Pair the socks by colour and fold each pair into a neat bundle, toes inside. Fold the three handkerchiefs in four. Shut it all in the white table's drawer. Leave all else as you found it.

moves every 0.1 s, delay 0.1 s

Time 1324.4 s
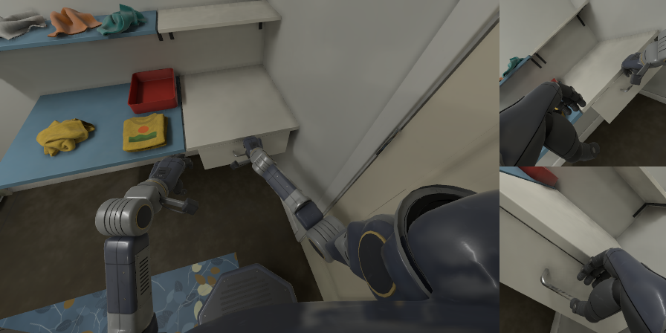C555 R496670391488591540476458588031t514524624i521570626m504570625r487571622l473573609e552628282 L452621324502594534493534406063t514492624i521415626m504414625r487414622l473412609e446632222 E485555

R508479480498500499500t500485500r500516500
R509477478497500499500l500507497
R510477478
R510477477498500500500l499505498
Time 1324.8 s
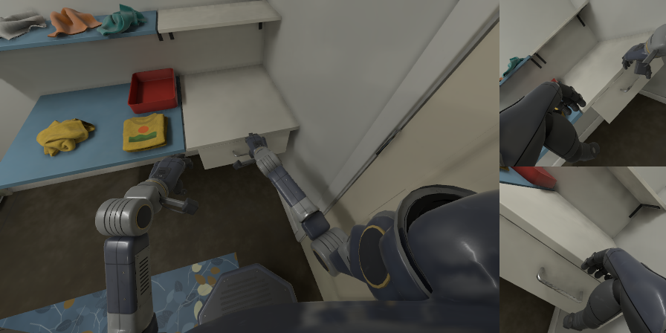C555 R501660383489592538476461589082t515498625i521595626m504595625r487595622l473592608e554630274 L452621324502594534493534406063t514492624i521415626m504414625r487414622l473412609e446632222 E485555

R510477476498500500500
R510478476498500499500
R510479476
R510479475
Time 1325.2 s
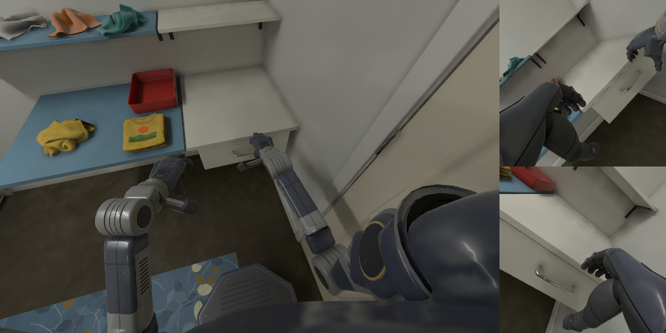C555 R506650372490593535476463590083t515498625i521595626m504596625r487596622l473595607e553632264 L452621324502594534493534406063t514492624i521415626m504414625r487414622l473412609e446632222 E485555

R510480475499500499500
R509483477498500499500
R507486481
R505489484
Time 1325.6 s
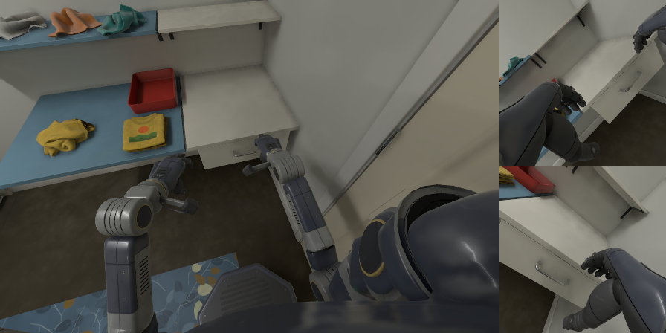C555 R511641362490594534475465590083t515498625i521595626m504596625r487596622l473595607e550632255 L452621324502594534493534406063t514492624i521415626m504414625r487414622l473412609e446632223 E485555

R503493490
R501497496
hold
hold
